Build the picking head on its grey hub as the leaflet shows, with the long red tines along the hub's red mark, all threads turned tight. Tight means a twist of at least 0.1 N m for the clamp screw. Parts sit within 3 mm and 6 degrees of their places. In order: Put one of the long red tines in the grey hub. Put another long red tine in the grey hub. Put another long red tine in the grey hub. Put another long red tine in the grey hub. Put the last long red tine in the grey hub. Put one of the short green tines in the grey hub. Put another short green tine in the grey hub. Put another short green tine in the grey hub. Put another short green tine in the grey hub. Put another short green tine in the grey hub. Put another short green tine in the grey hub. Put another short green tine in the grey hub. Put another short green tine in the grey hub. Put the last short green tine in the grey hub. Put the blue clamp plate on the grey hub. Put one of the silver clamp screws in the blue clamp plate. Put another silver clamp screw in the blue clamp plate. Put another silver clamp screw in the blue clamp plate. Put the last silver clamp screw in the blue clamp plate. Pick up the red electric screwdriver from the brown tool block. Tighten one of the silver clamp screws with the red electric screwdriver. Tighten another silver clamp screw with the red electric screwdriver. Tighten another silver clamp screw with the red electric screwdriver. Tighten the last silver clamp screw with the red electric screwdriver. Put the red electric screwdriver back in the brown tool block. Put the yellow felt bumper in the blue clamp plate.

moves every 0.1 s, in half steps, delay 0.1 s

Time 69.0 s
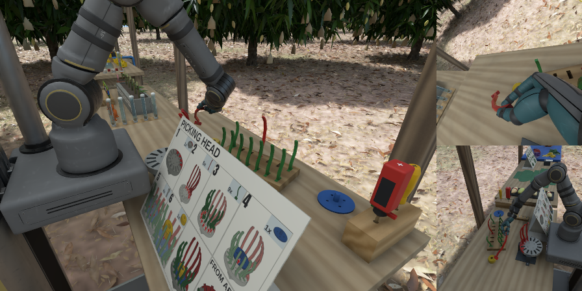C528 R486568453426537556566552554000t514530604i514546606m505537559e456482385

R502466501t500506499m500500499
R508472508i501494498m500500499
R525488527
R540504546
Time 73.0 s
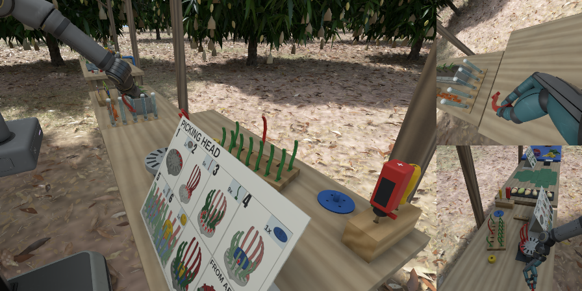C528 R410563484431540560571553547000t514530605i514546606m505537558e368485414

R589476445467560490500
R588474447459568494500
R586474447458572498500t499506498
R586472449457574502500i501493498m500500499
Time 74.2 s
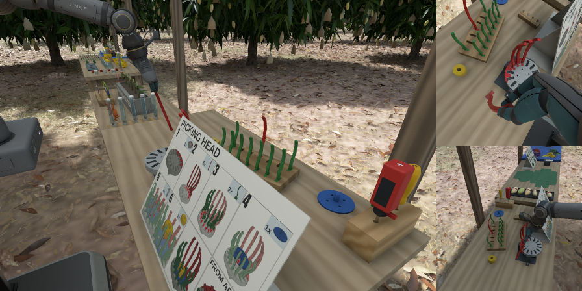C528 R449550450497579561531559426000t513531604i514545606m505538554e364485424

R572498426493554531500
R565508438497536521500
R554518451501522512500
R534526471501510506500
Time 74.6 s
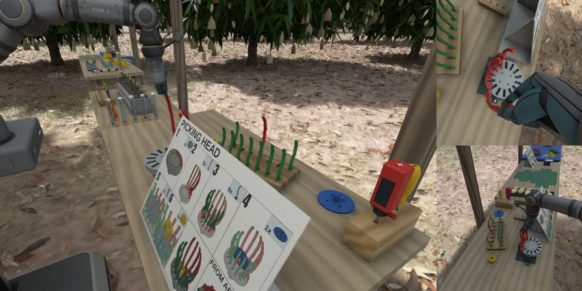C528 R460551438501581559502559419000t513531604i514545606m505538554e378498423

R517528485
R505522495t501507498i501493497
Rt501505499i501495498m500500501
Rm500499502
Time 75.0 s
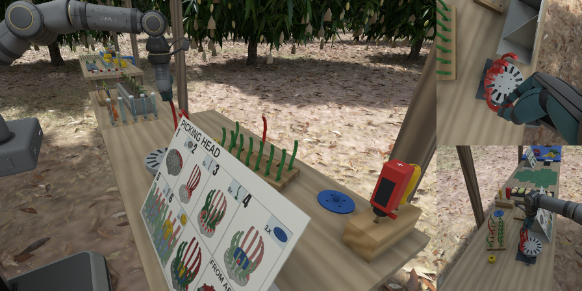C528 R462555436501580559499559420000t513531604i514545606m505538554e381501422

hold
Rm500499502
hold
R500500500499502502500
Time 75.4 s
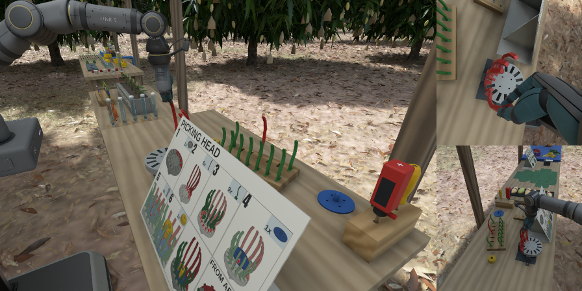C528 R462555436501580559500559420000t513531605i514546606m505537556e381501422

R500504500498504507500
R502508500495508512500
R502510500494510516500
R502508500494510516500
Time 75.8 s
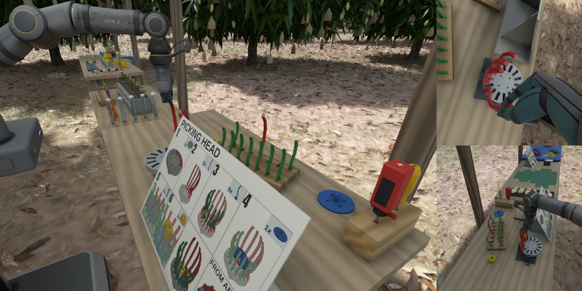C528 R462556436499582557493557418000t513531605i514546606m505537557e384506422

R500506500497508511500
R500504500498506507500
hold
hold
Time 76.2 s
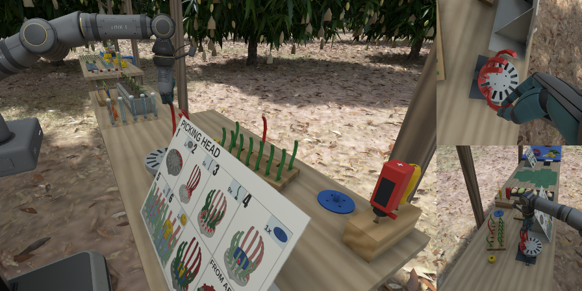C528 R462557437497583556487555417000t513531605i514546606m505537557e387512421

hold
R500498498
hold
R496498501 B501499500
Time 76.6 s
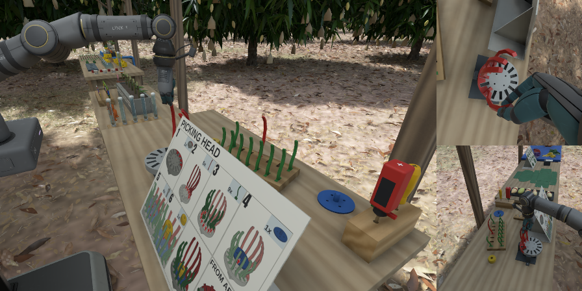C528 R462557436497583556487555417000t513531605i514546606m505537557e387512420

R491500504 B503496500
R484500508 B505493500
R480500509 B506490500
R474500511 B507489500
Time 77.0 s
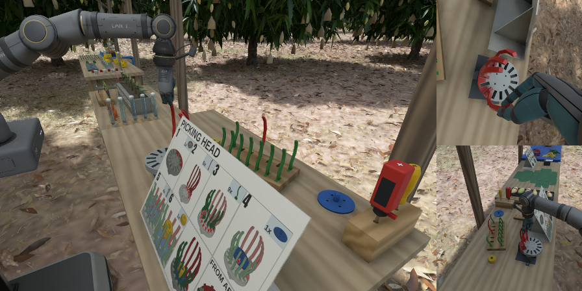C528 R463557436497583556487555417000t513531605i514546606m505537557e387507421

R470498514 B508488500
R470498514 B509488500
R472498513 B508488500
R476500512 B507490500
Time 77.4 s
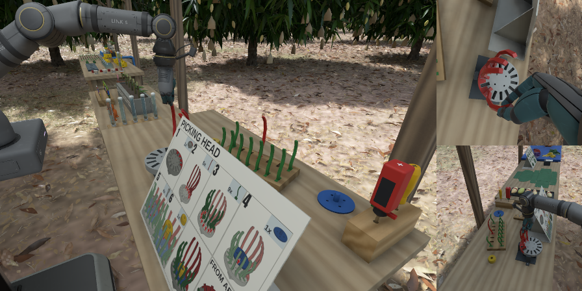C528 R463557436497583556487555418000t513531605i514546606m505537557e387501421

R480500509 B505492500
R485498508 B503495500
hold
R496498501
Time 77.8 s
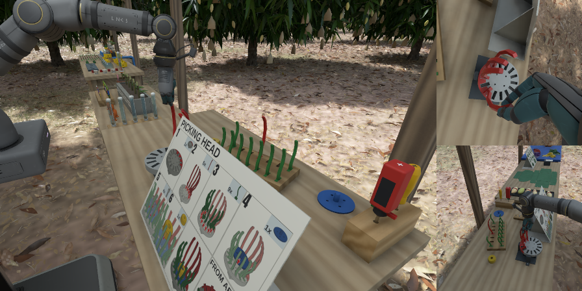C528 R463557436497583556487555417000t513531605i514546606m505537557e387498421

hold
hold
hold
R498500499
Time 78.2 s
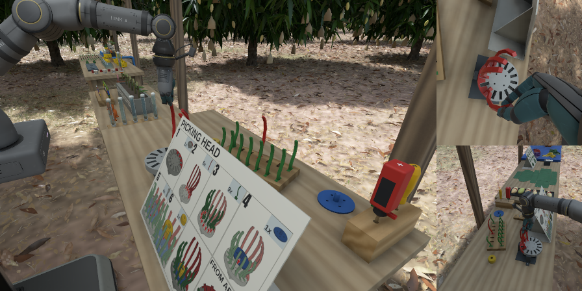C528 R462557437497583556487555417000t513531605i514546606m505537557e387498421

R495502497
R495504497
R498506499
R500508500
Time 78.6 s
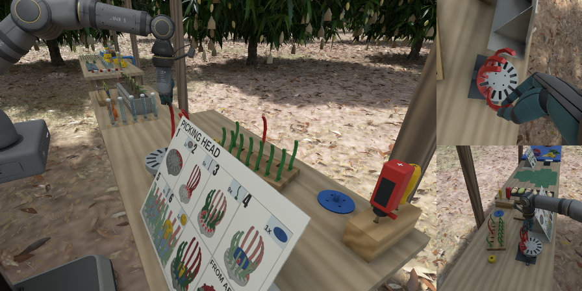C528 R462558436497583556487555417000t513531605i514546606m505537557e386497421

R500512500
hold
hold
hold
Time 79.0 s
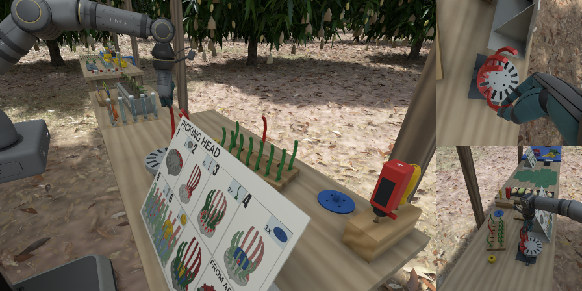C528 R462560436497583556487555417000t513531605i514546606m505537557e386498421

hold
R501506498
R504512499500500502500
R506516499
R506516499501498504500
hold
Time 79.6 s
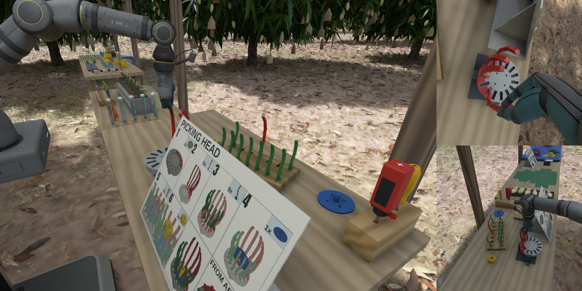C528 R462562436496583556486555418000t513531605i514546606m505537557e388499421

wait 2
Rt501504499i500496499
R501498498t500501500i500499500
R501496498t500499500i500501500
R501494496t500499500
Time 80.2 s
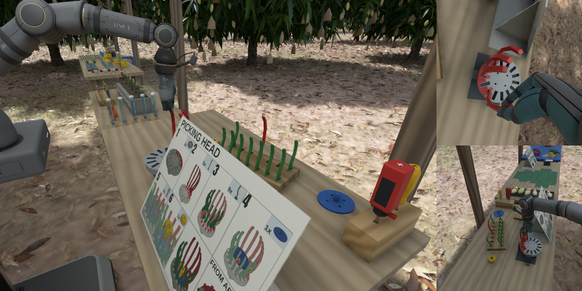C528 R462562436495583556486555418000t513530605i513546606m505537557e388500421

R498484490t500498500i500502500
R498472484t500497500i500502500
R497456478t500495500i499507500m500500501
R497444478t500491500i499511500m500500502
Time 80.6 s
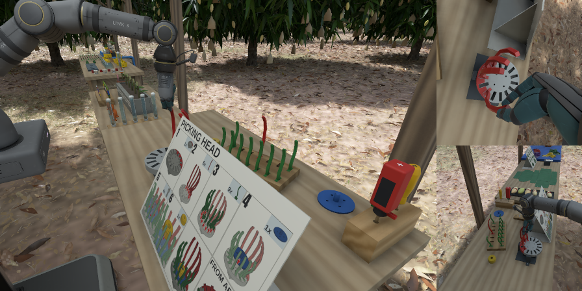C528 R462559434495583556486555418003t513527605i514548606m505537557e388498420

R499442486t500493500
R499448496i500506499m500500502
R500466502m500500502
Rm500500502
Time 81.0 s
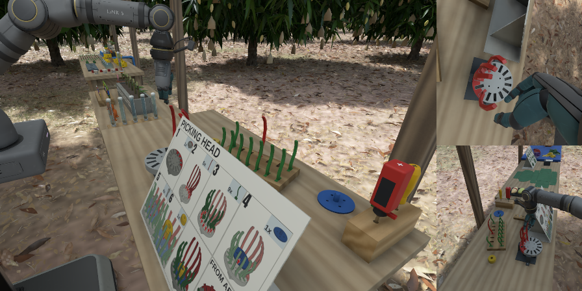C528 R462550432495583556486555418015t512520605i513558605m505537559e387497418

Rm500500502
Rm500500502
hold
hold
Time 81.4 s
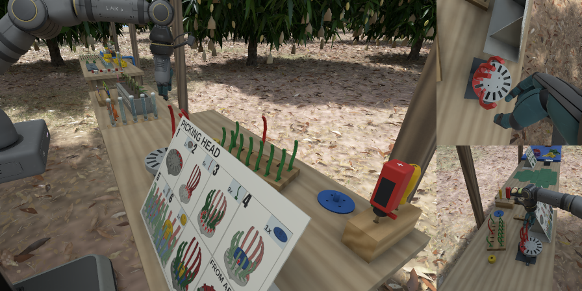C528 R462549432495583556486555418015t512520605i513559605m505536562e387497418

hold
B504499500
B512498500
B524497500
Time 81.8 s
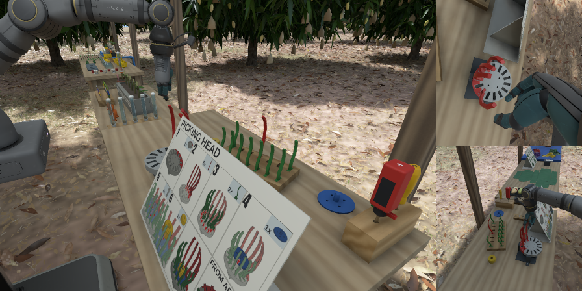C528 R462549433495583556487555418016t512520605i513559605m505536562e389497419

B536496500
B547495500
B556493500
B563492500
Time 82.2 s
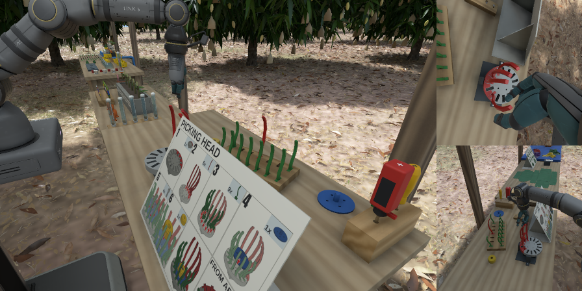C528 R476549439495583556486555418016t512520605i513559605m505536562e405497426

B567491499
B570491499
B571491500
B571492500
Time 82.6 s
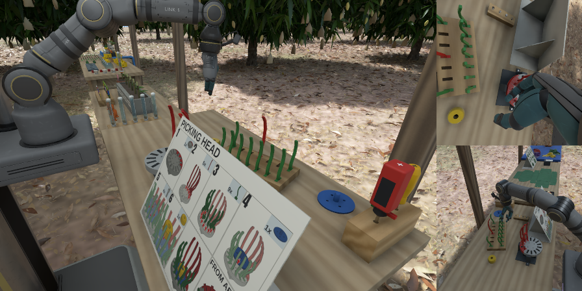C528 R502549449495583556486555418016t512520605i513559605m505536562e430497436

B567492500
B561493500
B553493500
B545494499
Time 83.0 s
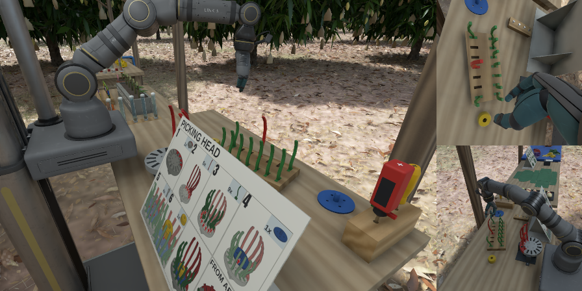C528 R526549460495583556486555418016t512520605i513559605m505536562e454497446

B534496500
B522498500
B510499500
hold
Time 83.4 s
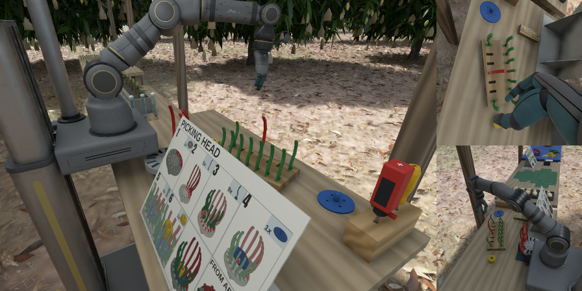C528 R538549464495583556486555418016t512520605i513559605m505536562e463497450

hold
hold
hold
hold
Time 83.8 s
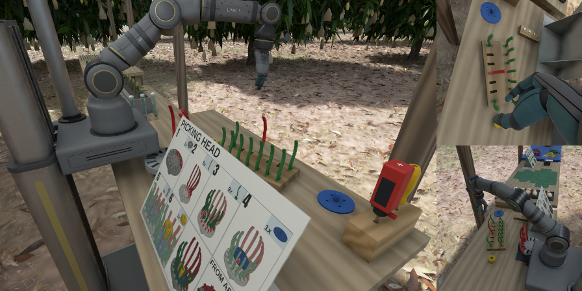C528 R538549464495583556486555418016t512520605i513559605m505536562e463497450

R500500498
R500506490500502500500
R501514479500504502500
R500526461501514506500
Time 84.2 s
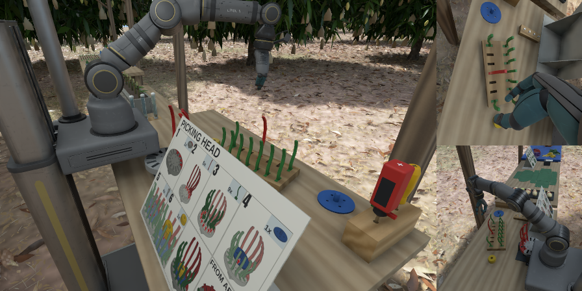C528 R538550463495583556486555418016t512520605i513559605m505536562e463497450

R501536446503526512500
R498546428504540517500
R496552417506548523500
R497552414508550523500
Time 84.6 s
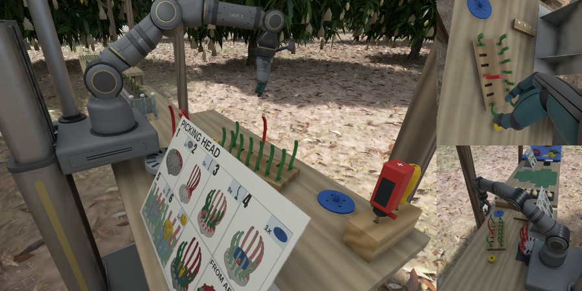C528 R538556454499581558469555422016t512520605i513559605m505536562e466499446

R499548424509544518500
R505548447507532513500
R507548471504520509500
R511544495501510504500
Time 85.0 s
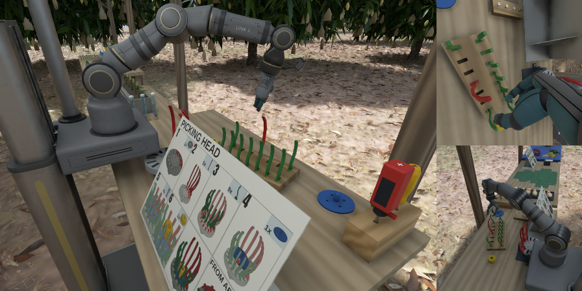C528 R538565442505579562445554436016t512520605i513559605m505536562e471504440

R510534508
R507520511500502500500
hold
hold
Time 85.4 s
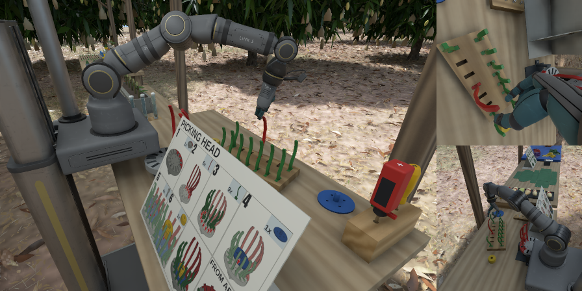C528 R539570443506579562442553438016t512520605i513559605m505536562e473507440

hold
R504506501500502500500t500504499i499499500
R507514504t500507499i499496500
R510522508500504500500t500506500
R509524512i500496500
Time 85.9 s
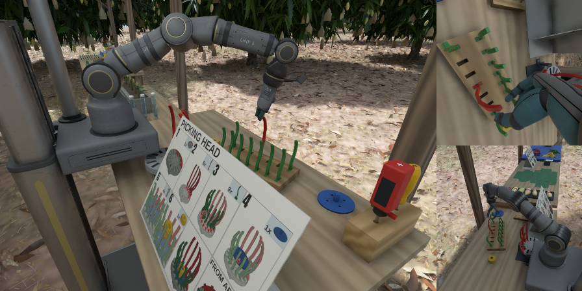C528 R540572443506579562442553438010t512524604i512557605m505536562e474509440

R509520510t500503500i500496500
R506514509t500504500i500496500
Rt500505500i500496500
R500502502i501495500
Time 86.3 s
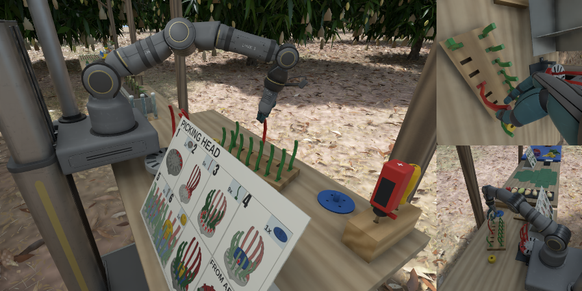C528 R542575445507579561441553439004t513528605i513553605m505536562e475511440

Rt500505500i501495500
R500498500t500505500i501495500
R500486500t500505500i500495500
R500472500t500503499i500497499
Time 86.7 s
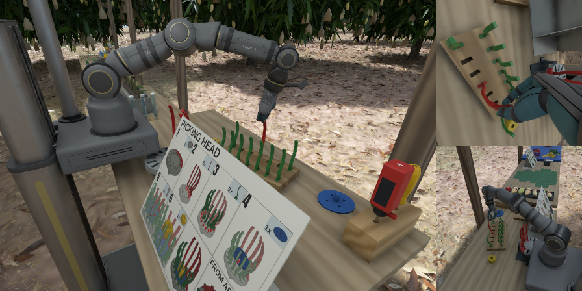C528 R542575445507579561441553439000t513532605i514549606m505537562e475511441

R498454500t501507497i501493497m500500498
R495440503i501493497m500500497
R484420508t501509497i502491497
R472400513500498500500m500500497
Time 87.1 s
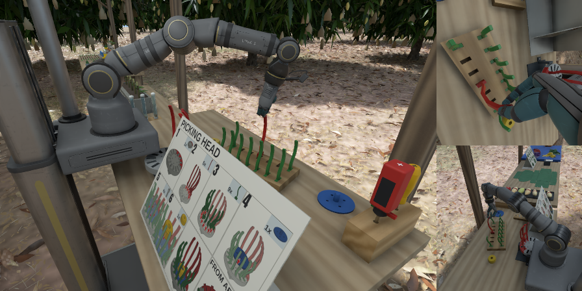C528 R541567446507579561441553439000t513533604i513548605m505537560e473507440

R455388511500496500500
R443386502500492502500m500500497
R437400481500486502500
R437422456499482502500
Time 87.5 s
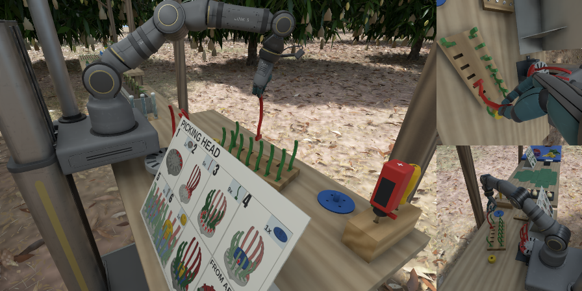C528 R534549447505579562443553437000t513533605i514547605m505537557e464495441

R442456432499486502500m500500498
R449486422
R464526424
R480556435m500501498
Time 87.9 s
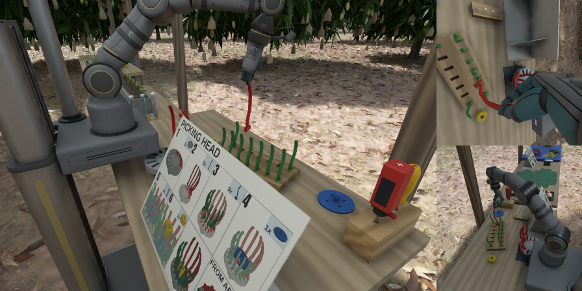C528 R524541436500579562447553433000t513533605i514547605m505537555e457488438

R494582452
R499588465
R495568472
R490540478
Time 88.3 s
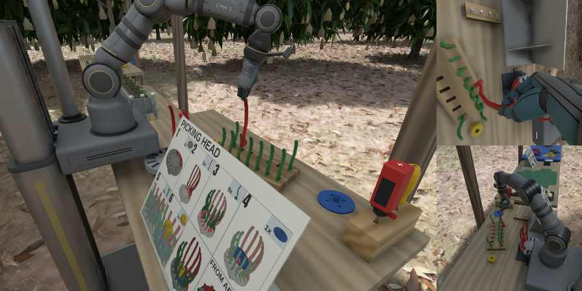C528 R522555427500579562447552433000t513533605i514547605m505538553e459489437

R490514486
R494504493
hold
hold
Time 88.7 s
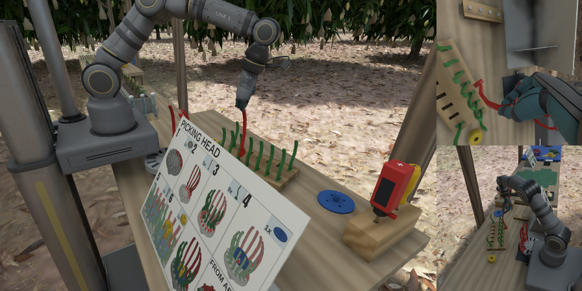C528 R520558425500579562447552433000t513533605i514547605m505538553e459489437

hold
B498503500
B491513500
B481527501
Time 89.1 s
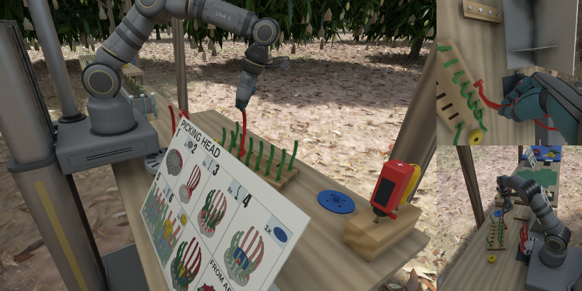C528 R520558426500579562447552433000t513533605i514547605m505538553e457489438

B472539501
B468545501
B468544501
Rt502509497i500492497 B473538501
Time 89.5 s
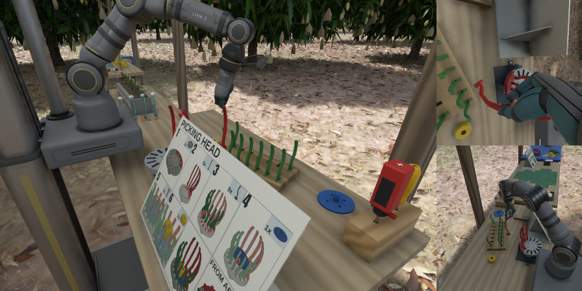C528 R500558435500579561447552433000t513533605i514547605m505538553e439489446

B481526501
B491513500
hold
hold
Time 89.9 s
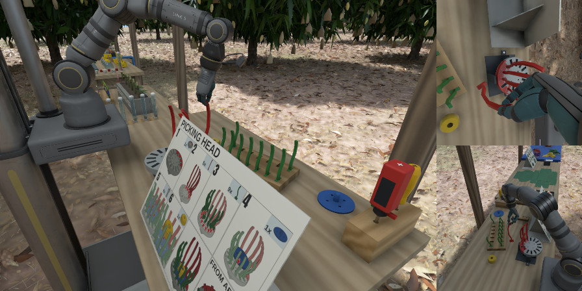C528 R492558438500579561447552433000t513533605i513548605m505538553e431489450

hold
hold
hold
hold
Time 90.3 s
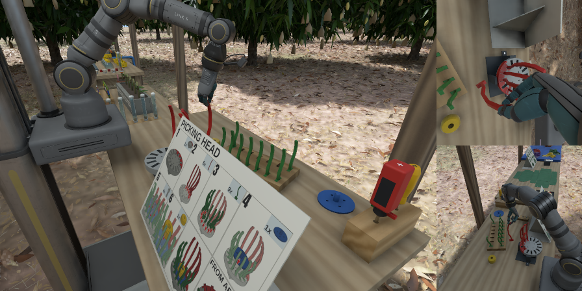C528 R493558438500579561447552433000t513533605i513548605m505538553e431489450

R489496499
R475492498
R449482502
R430474507500498500500
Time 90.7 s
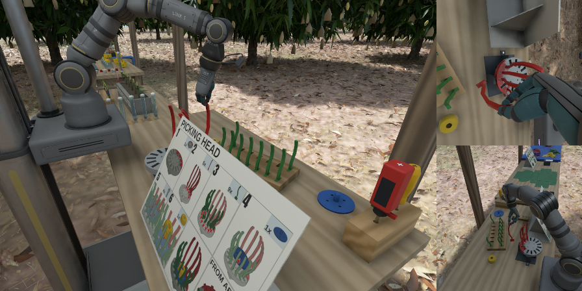C528 R489557438500579561447552433000t513533605i513548605m505538553e428486450

R425472506500496500500
R430476501499494502500
R438480483
R442484467
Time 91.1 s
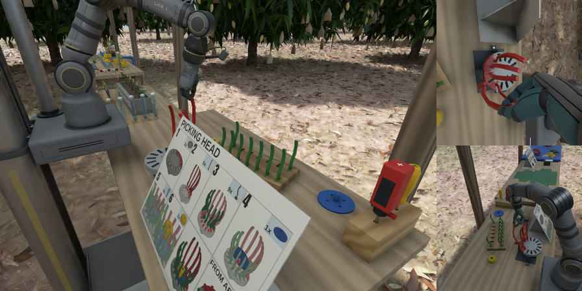C528 R476553438498579561449552431000t513533605i513548605m505538553e416478449

R450498463
R462514470
R479526483
R492526492
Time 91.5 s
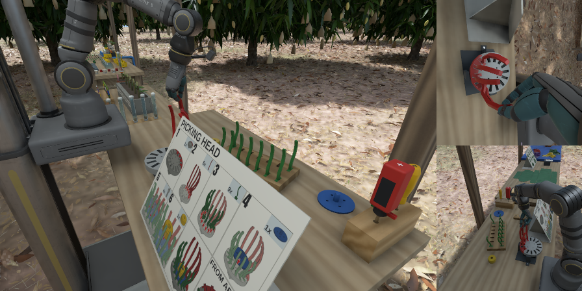C528 R469554433498579561449552431000t513533605i513548605m505538553e411476446

R500518498
hold
hold
hold
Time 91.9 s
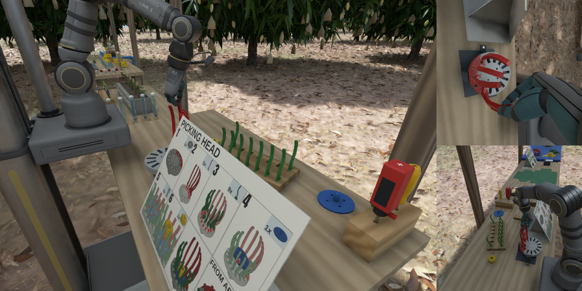C528 R469556433498579561449551431000t513533605i513548605m505538553e412476447

R502500501500498500500
R505502503500496500500
R507504504500494500500t500508497
R509504504500494500500
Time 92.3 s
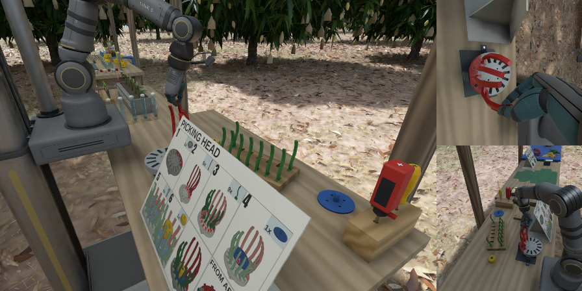C528 R469557433496579561450551430000t513533605i513548605m505538553e412477447

hold
hold
hold
R498500500
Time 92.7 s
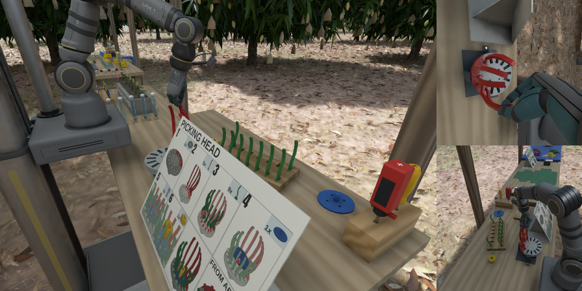C528 R470557433495579561451551429000t512533604i513547605m505538553e413477447

R496500501500502500500
R494500501500504500500
R494500501
R496500501500504500500
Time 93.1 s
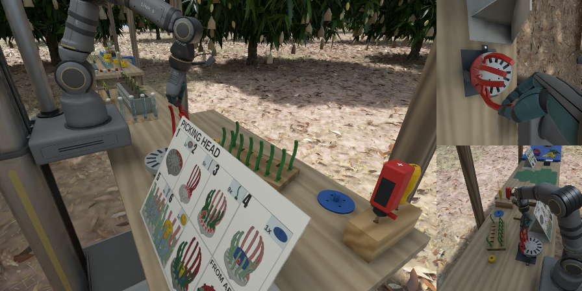C528 R469557434496579561450552430000t512533604i513547605m505538553e412477447

hold
hold
hold
R501498498
